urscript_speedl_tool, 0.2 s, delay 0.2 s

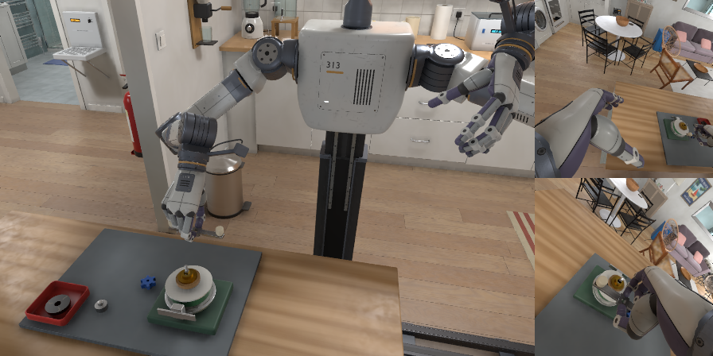R -162 548 638, -1 100 -3, -22 -3 -98, 8, tips 18 31 107, 18 61 108, 6 45 62, -10 42 56, -22 42 51. L 305 277 610, -74 67 6, -8 -18 98, 96, tips 15 12 123, 21 -106 124, 4 -106 125, -13 -107 122, -28 -104 102. Base. Camera 702, -1 54 84, 100 1 0

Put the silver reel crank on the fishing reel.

speedl(in_tool([0.005, 0.094, 0.008, 0.00, 0.00, 0.00]), a=5) # right
rq_move(255) # right
set_thumb([0.000, 0.000, 0.000]) # right
set_index([0.000, 0.000, 0.000]) # right
set_middle([0.000, 0.000, 0.000]) # right
set_ring([0.000, 0.000, 0.000]) # right
set_little([0.000, 0.000, 0.000]) # right
speedl(in_tool([0.000, 0.000, 0.000, 0.00, 0.00, 0.00]), a=5) # left
rq_move(0) # left
set_thumb([0.000, 0.000, 0.000]) # left
set_index([0.000, 0.000, 0.000]) # left
set_middle([0.000, 0.000, 0.000]) # left
set_ring([0.000, 0.000, 0.000]) # left
set_little([0.000, 0.000, 0.000]) # left
set_base([0.000, 0.000, 0.00])
